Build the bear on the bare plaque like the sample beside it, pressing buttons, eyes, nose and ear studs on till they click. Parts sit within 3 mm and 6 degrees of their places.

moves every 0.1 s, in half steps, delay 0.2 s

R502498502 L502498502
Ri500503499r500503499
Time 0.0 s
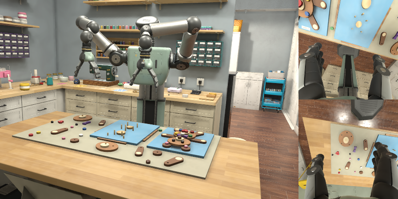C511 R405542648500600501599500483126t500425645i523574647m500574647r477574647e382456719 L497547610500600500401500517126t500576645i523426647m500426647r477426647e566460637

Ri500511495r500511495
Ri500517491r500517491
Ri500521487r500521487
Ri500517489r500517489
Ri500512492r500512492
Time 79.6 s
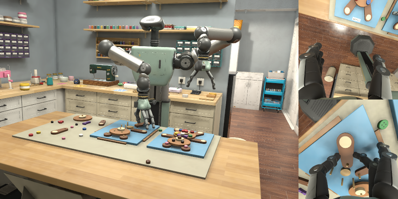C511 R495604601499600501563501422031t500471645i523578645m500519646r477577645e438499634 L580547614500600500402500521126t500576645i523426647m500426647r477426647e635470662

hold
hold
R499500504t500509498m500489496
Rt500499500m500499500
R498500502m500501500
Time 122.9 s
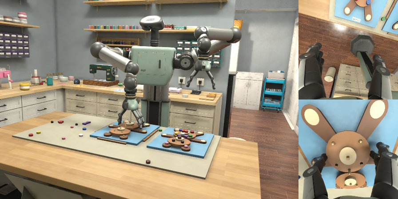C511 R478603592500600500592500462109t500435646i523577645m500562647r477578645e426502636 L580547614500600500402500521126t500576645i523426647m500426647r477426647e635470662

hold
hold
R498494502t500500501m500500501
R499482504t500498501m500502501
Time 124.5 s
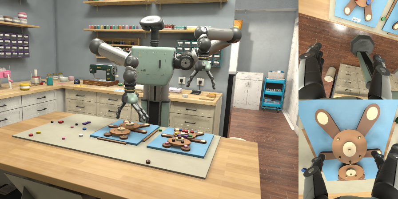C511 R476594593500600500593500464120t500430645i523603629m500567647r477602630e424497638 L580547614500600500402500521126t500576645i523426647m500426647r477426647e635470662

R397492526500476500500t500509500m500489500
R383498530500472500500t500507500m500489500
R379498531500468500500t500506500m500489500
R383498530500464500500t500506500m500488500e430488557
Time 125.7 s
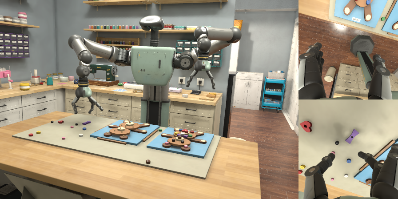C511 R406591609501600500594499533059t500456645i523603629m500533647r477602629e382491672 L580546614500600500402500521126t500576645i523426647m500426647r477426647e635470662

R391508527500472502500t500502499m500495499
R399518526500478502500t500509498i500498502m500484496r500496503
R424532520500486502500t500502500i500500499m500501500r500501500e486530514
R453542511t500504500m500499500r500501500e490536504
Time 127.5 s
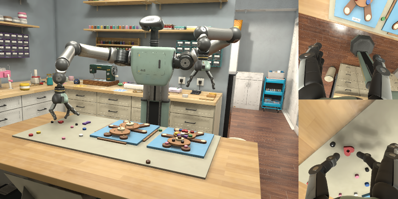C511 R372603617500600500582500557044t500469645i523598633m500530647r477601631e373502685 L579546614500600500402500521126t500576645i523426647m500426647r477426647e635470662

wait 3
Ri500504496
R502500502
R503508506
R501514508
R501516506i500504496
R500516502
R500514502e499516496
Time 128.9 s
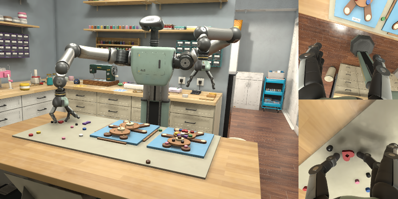C511 R372609618500600500582500557044t500469645i523597634m500530646r477601631e372505685 L579546614500600500402500521126t500576645i523426647m500426647r477426647e635470662

hold
hold
Ri500504497
Rt500503500i500505495m500498500r500502498
Rt500505500m500496500
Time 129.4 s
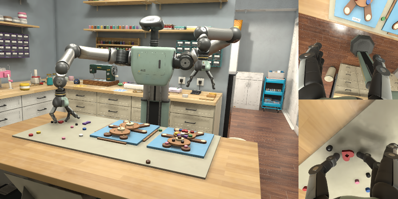C511 R372609618500600500582500557043t500468645i523598633m500529646r477601631e372506685 L580546614500600500402500521126t500576645i523426647m500426647r477426647e635470662

hold
Rt500505500
Rt500505500m500495500
Rt500505500
R500502502t500506500m500495500
Rm500495500
Rt500506499m500495500
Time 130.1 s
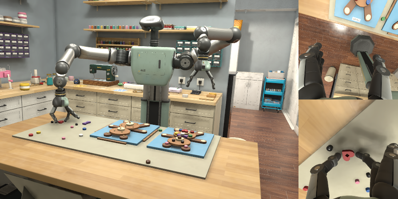C511 R372609618500600500582500557036t500472645i523598633m500526647r477600631e372506685 L580546614500600500402500521126t500576645i523426647m500426647r477426647e635470662

Rt500507499m500495500
Rm500495500
Rt500502500m500499500
Rt500506498i500503497m500491497r500501499
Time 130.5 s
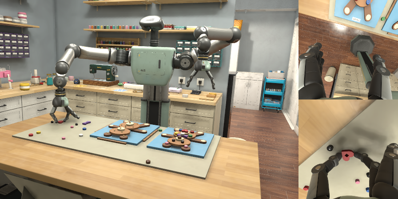C511 R372609618500600500582501557029t500475645i523598633m500522647r477600631e372506686 L580546614500600500402500521126t500576645i523426647m500426647r477426647e635470662

Rt500512495i500501500m500482493r500498501
Rt500517494i500497502m500476490r500495504
Ri500495504r500494505
R503500504i500494505r500495503
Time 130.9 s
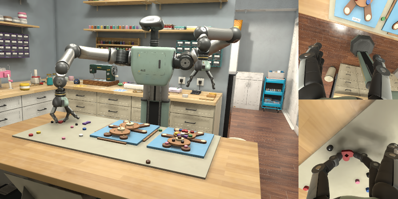C511 R372609618500600500582501557026t500476645i523597634m500520646r477596635e372506685 L579546614500600500402500521126t500576645i523426647m500426647r477426647e635470662

R503498504i500493505r500497502
R503488504r500497502
R502468502r500494503
R510446498500502500500i500496502r500495503
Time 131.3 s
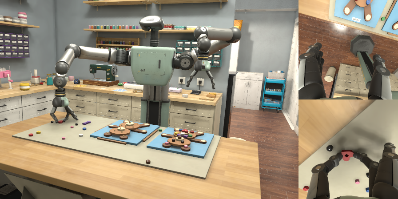C511 R372609618500600500582500557026t500477645i523591639m500520646r477591639e372506686 L579546614500600500402500521126t500576645i523426647m500426647r477426647e635470662

R526430498500506500500
R555430489500516500500i500496502r500495502
R588448480502530500500i500495502r500496502
R613472474502544500500e527470451
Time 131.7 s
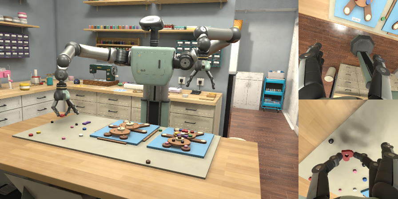C511 R376597617500600499584500554026t500477645i523586641m500520646r477586642e372503687 L579546614500600500402500521126t500576645i523426647m500426647r477426647e635470662

R623488473502554500500i500495502r500496502e533470442
R621496473500558498500i500496502e535486440
R621500473500562498500e542486435
R620498475500566498500e550490429
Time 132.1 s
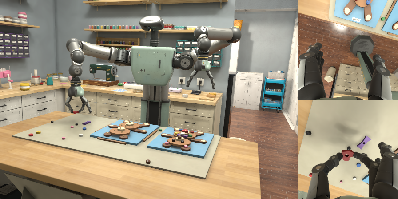C511 R400591611499600500597501523026t500477645i523580644m500520646r477581644e377497679 L580547614500600500402500521126t500576645i523426647m500426647r477426647e635470662

R619498473500568498500e554498429
R621500473500570498500e564494427
R621498473500570498500e570488430
R619496473500568498500e574498432
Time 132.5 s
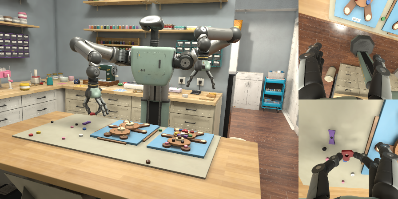C511 R427591605500600500596500473026t500477645i523578645m500520646r477579645e387495664 L580546614500600500402500521126t500576645i523426647m500426647r477426647e635470662

R622498475500566498500e579502435
R618500476500562498500e588496440
R613500474500556498500e589502446
R602500476500548500500e582512453
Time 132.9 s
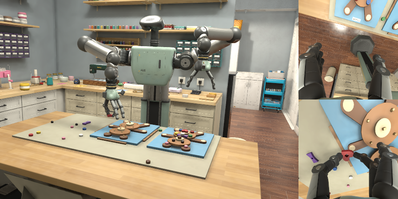C511 R454591599500600500572500430026t500477645i523578645m500520646r477579645e403493650 L580547614500600500402500521126t500576645i523426647m500426647r477426647e635470662

R584504483500536500500e571514463
R563510488500526498500e557500477
R540516494500518498500e542500485
R518514497498510498500
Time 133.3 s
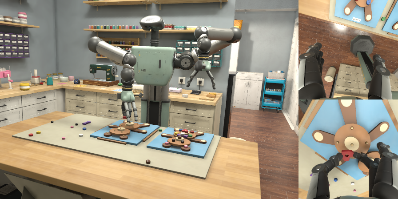C511 R475592593499600501546501411026t500477645i523578645m500520646r477579645e421495640 L580547614500600500402500521126t500576645i523426647m500426647r477426647e635470662

R504506501
R498500502
R498498502500500500500
hold
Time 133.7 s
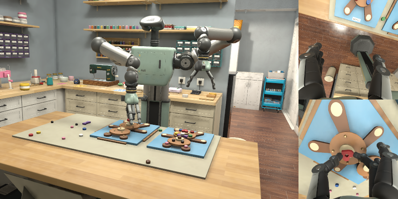C511 R479595593500600500540500408026t500477645i523578645m500520646r477579645e427495638 L580547614500600500402500521126t500576645i523426647m500426647r477426647e635470662

hold
hold
hold
R494498503
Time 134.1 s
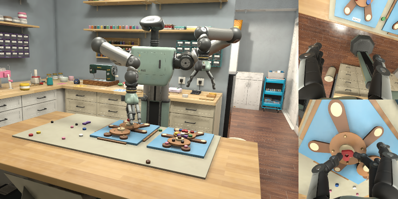C511 R479595593500600500540500408026t500477645i523578645m500520646r477579645e427495638 L580547614500600500402500521126t500576645i523426647m500426647r477426647e635470662

hold
hold
hold
hold
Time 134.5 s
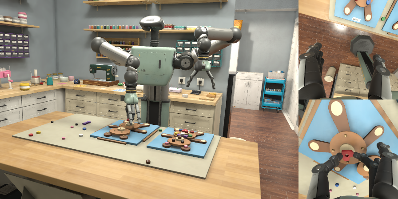C511 R479595593500600500540500408026t500477645i523578645m500520646r477579645e426495638 L580547614500600500402500521126t500576645i523426647m500426647r477426647e635470662

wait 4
R498500502500502500500
R498502500500504500500
R498502500500504500500
R498502502
R498502502
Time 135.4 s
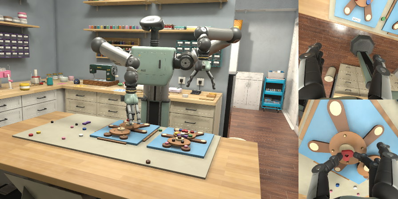C511 R479595592500600500538500407026t500477645i523578645m500520646r477579645e427495638 L580547614500600500402500521126t500576645i523426647m500426647r477426647e635470662

R498502502
R498502502
R498506502
R498508502
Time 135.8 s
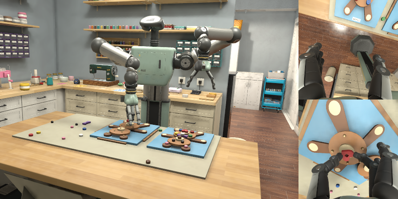C511 R479596592500600500537500407026t500477645i523578645m500520646r477579645e427496637 L580547614500600500402500521126t500576645i523426647m500426647r477426647e635470662

R498508502
R498506502
hold
hold
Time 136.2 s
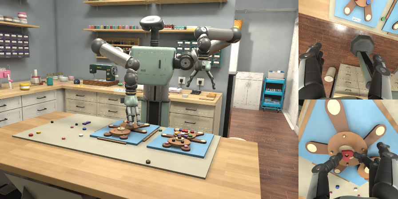C511 R479598592500600500537500407026t500477645i523578645m500520646r477579645e427497637 L580547614500600500402500521126t500576645i523426647m500426647r477426647e635470662

R498500502t500514496m500480493r500499500
Rt500506499m500491498
Rt500499500m500500501r500501500
Rm500500499r500501500
Rt500499500m500500499
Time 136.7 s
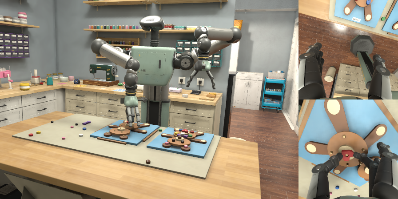C511 R479598592500600500537500407026t500477645i523578645m500520646r477578645e427497637 L580547614500600500402500521126t500576645i523426647m500426647r477426647e635470662

R499494504t500499500m500500499
R495478505t500498500m500502500
R487464508500492500500t500494500i500506497m500507500r500505497
R460464518500470500500t500490500i500514492m500511500r500513492
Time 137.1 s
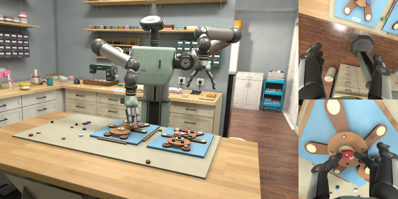C511 R478597592500600500537500407031t500475645i523578645m500522646r477579645e426496638 L580547614500600500402500521126t500576645i523426647m500426647r477426647e635470662

R433470527498446500500t500488500i500516491m500512500r500514492e448462530
R420482531500432500500t500488500i500516490m500512500r500516490e443466535
R422490530500426500500i500512492r500512491e447472537
R429498527500424500500i500508494r500508493e455478533
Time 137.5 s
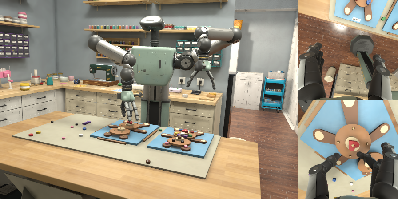C511 R468590596500600499562500422050t500465645i523592638m500533646r477591638e416489644 L580546614499600500402499521126t500576645i523426647m500426647r477426647e635470662

R433498525500424500500i500504496r500504496e459480533
R435498524500424500500e463482532
R435498526500424500500i500502498r500504496e466484532
R437498526500424500500e459500533
